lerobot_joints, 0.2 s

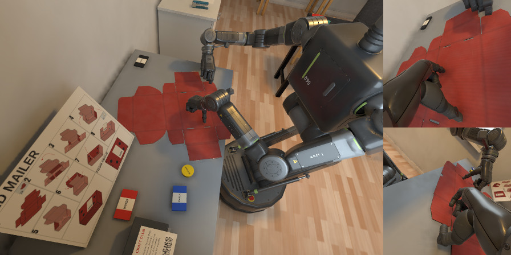R joints -1 53 6 94 101 -88 -84, 333 -366 779, 2 19 -98, 10 98 19, 28, tips 16 17 108, 16 77 108, 6 43 75, -10 40 66, -22 39 60. L joints 46 -1 -58 83 35 -69 1, 446 -153 779, 0 1 -100, -49 87 0, 72, tips 15 12 123, 15 -106 124, 6 -43 75, -10 -40 66, -22 -39 60. Torso joints 267. Base. Camera 651 392 1503, -19 -53 -83, -98 19 10
{"right_j1.pos": -1.4, "right_j2.pos": 53.0, "right_j3.pos": 6.4, "right_j4.pos": 94.3, "right_j5.pos": 100.9, "right_j6.pos": -87.8, "right_j7.pos": -84.3, "right_grip.pos": 30, "right_thumb_x.pos": 16.3, "right_thumb_y.pos": 16.7, "right_thumb_z.pos": 107.9, "right_index_x.pos": 15.9, "right_index_y.pos": 77.0, "right_index_z.pos": 108.3, "right_middle_x.pos": 6.3, "right_middle_y.pos": 43.2, "right_middle_z.pos": 74.7, "right_ring_x.pos": -9.9, "right_ring_y.pos": 39.9, "right_ring_z.pos": 66.2, "right_little_x.pos": -21.7, "right_little_y.pos": 39.0, "right_little_z.pos": 59.7, "left_j1.pos": 45.8, "left_j2.pos": -0.8, "left_j3.pos": -58.5, "left_j4.pos": 82.8, "left_j5.pos": 35.5, "left_j6.pos": -68.6, "left_j7.pos": 0.8, "left_grip.pos": 75, "left_thumb_x.pos": 15.1, "left_thumb_y.pos": 12.3, "left_thumb_z.pos": 123.0, "left_index_x.pos": 15.4, "left_index_y.pos": -105.6, "left_index_z.pos": 123.8, "left_middle_x.pos": 6.3, "left_middle_y.pos": -43.1, "left_middle_z.pos": 74.7, "left_ring_x.pos": -10.0, "left_ring_y.pos": -39.9, "left_ring_z.pos": 65.9, "left_little_x.pos": -21.8, "left_little_y.pos": -39.0, "left_little_z.pos": 59.7, "t1.pos": 267.2, "forward.pos": 0.0, "left.pos": 0.0, "turn_left.pos": 0.0}

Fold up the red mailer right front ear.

{"right_j1.pos": -1.4, "right_j2.pos": 52.8, "right_j3.pos": 6.2, "right_j4.pos": 94.1, "right_j5.pos": 100.6, "right_j6.pos": -87.6, "right_j7.pos": -84.6, "right_grip.pos": 27, "right_thumb_x.pos": 16.3, "right_thumb_y.pos": 18.8, "right_thumb_z.pos": 106.1, "right_index_x.pos": 16.5, "right_index_y.pos": 73.7, "right_index_z.pos": 106.7, "right_middle_x.pos": 6.3, "right_middle_y.pos": 43.2, "right_middle_z.pos": 74.2, "right_ring_x.pos": -9.9, "right_ring_y.pos": 39.9, "right_ring_z.pos": 66.1, "right_little_x.pos": -21.5, "right_little_y.pos": 39.0, "right_little_z.pos": 59.6, "left_j1.pos": 44.7, "left_j2.pos": -0.8, "left_j3.pos": -59.0, "left_j4.pos": 80.8, "left_j5.pos": 34.9, "left_j6.pos": -65.9, "left_j7.pos": -0.2, "left_grip.pos": 74, "left_thumb_x.pos": 15.0, "left_thumb_y.pos": 12.0, "left_thumb_z.pos": 123.1, "left_index_x.pos": 15.3, "left_index_y.pos": -105.7, "left_index_z.pos": 123.9, "left_middle_x.pos": 6.4, "left_middle_y.pos": -43.1, "left_middle_z.pos": 74.6, "left_ring_x.pos": -10.0, "left_ring_y.pos": -39.9, "left_ring_z.pos": 65.8, "left_little_x.pos": -21.5, "left_little_y.pos": -39.0, "left_little_z.pos": 59.6, "t1.pos": 267.2, "forward.pos": -0.1, "left.pos": -0.1, "turn_left.pos": 0.0}
